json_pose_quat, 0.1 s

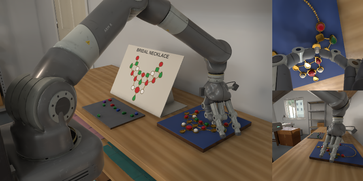R 693 -50 841, -3 -7 -100, -45 -89 7, 8, tips 0 -18 158, 30 114 165, 0 14 161, -30 113 166. Camera -102 -517 1324, 60 71 -36, 76 -65 -3
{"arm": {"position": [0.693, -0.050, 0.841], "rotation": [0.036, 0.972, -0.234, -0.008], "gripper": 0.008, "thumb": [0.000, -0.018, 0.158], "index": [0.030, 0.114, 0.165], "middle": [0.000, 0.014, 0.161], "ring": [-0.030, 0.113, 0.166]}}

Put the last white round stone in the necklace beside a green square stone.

{"arm": {"position": [0.693, -0.050, 0.835], "gripper": 0.000, "thumb": [0.000, -0.016, 0.157], "index": [0.030, 0.115, 0.165], "middle": [0.000, 0.012, 0.159], "ring": [-0.030, 0.119, 0.162]}}
